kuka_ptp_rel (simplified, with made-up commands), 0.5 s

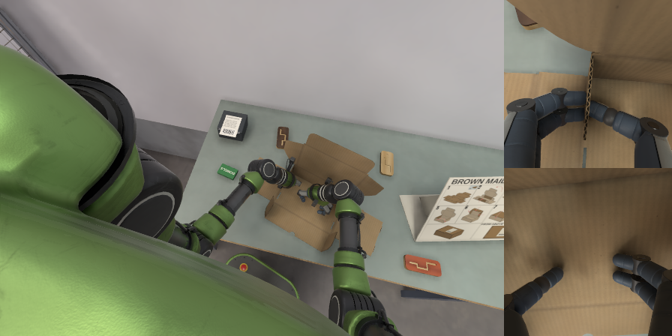R joints -19 7 76 40 -72 100, 474 -11 11, 1 0 -100, 0 -100 0, 60, tips 0 -39 137, 12 38 138, -12 38 138. L joints -4 -7 90 46 -58 66, 524 128 39, 54 1 -84, 0 -100 0, 0, tips 0 6 128, 12 -9 129, -12 -8 131. Torso joints 739. Base. Camera 81 35 926, 39 25 -89, 53 -85 0

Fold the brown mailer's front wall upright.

R: PTP_REL {A1 -0.84, A2 -10.51, A3 22.40, A4 -3.85, A5 -1.65, A6 2.50}
R: GRIP(35.0)
R: SET_thumb({thumb_x 0.0, thumb_y 14.8, thumb_z -8.4})
R: SET_index({index_x 0.0, index_y -10.9, index_z -8.2})
R: SET_middle({middle_x 0.0, middle_y -15.0, middle_z -9.0})
L: PTP_REL {A1 -0.08, A2 -0.12, A3 -0.28, A4 0.19, A5 0.39, A6 -0.35}
SET_base({forward -0.1, left 0.1, turn_left 0.05})
